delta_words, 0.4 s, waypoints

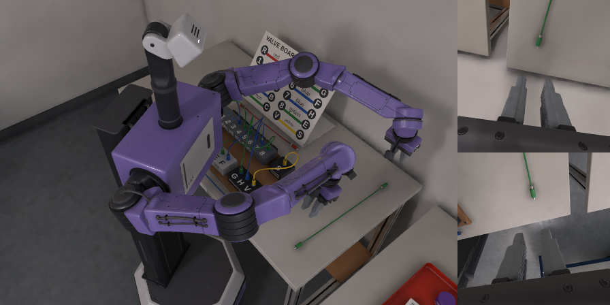R 223 1020 655, -23 96 -15, 55 0 -83, 23. L 541 1019 863, 22 96 18, -63 0 78, 23. Base. Camera 2045, -1 76 65, 100 2 0

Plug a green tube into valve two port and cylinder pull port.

R left 4 down 174 near 9 tipnear 4 ccw 2 tipleft 6 L right 3 down 174 away 13 tipaway 4 cw 6 tipright 5 B500500500
